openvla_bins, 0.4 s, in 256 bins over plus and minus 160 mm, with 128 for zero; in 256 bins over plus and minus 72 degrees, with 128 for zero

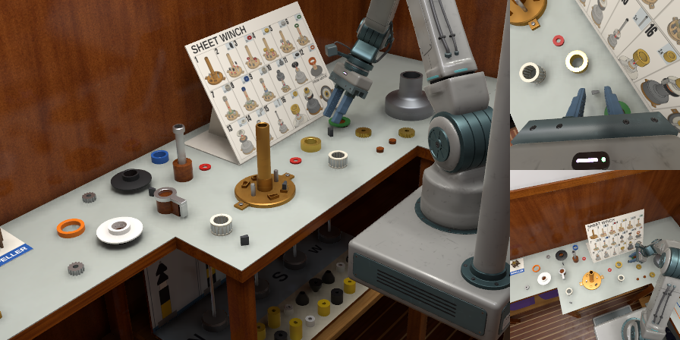R 192 -136 1765, -43 87 26, -39 -44 81, 33. Base. Camera 806, -4 -87 -49

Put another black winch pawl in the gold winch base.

126 136 131 128 120 123 77 128 128 128
